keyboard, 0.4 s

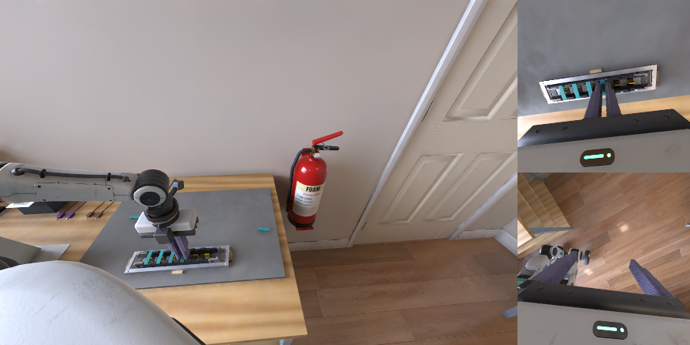R 463 267 -52, 0 100 0, 85 0 -52, 128. L -223 513 285, -1 100 0, 100 0 7, 9. Base. Head 31 37. Camera 561, 0 60 80, 100 0 0

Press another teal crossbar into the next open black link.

L> r6 z15
